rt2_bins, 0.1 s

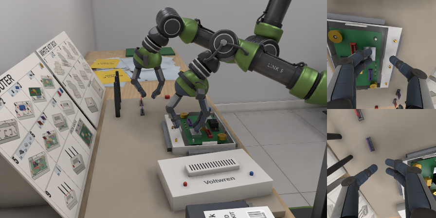R 589 -145 107, -1 0 -100, -98 20 1, 17, tips 0 -18 145, 12 17 147, -12 17 146. L 497 41 74, 12 0 -99, 99 -1 12, 39, tips 0 27 145, 12 -29 149, -12 -29 149. Base. Camera 642 804 435, -10 -92 -38, -99 11 -1

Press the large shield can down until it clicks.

0 128 128 128 128 128 128 220 128 128 128 128 128 128 128 128 128 128 128 128 128 128 128 181 128 128 128 128 129 127 128 129 127 128 128 128
